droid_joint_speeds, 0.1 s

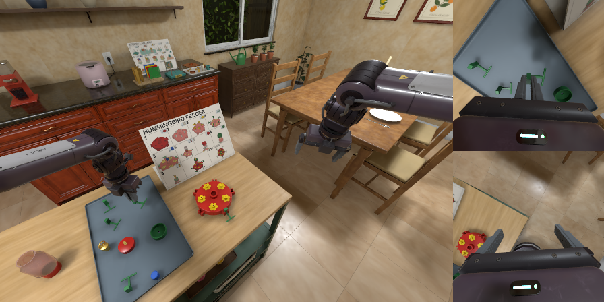R joints 134 53 -132 100 -73 8 155, 548 -340 282, 27 -11 -96, -39 -92 0, 110. L joints 94 47 -114 75 -69 8 -73, 550 339 89, 0 -1 -100, -21 -98 1, 8. Torso joints 781. Base. Camera 140 -5 679, 75 -5 -66, -7 -100 0

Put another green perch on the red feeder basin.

[0.00, -0.01, 0.00, -0.01, 0.00, 0.01, 0.00, 0.00, 0.11, -0.20, -0.05, 0.33, 0.00, -0.01, -0.81, 0.95, -0.003, 0.000, 0.000, 0.00]
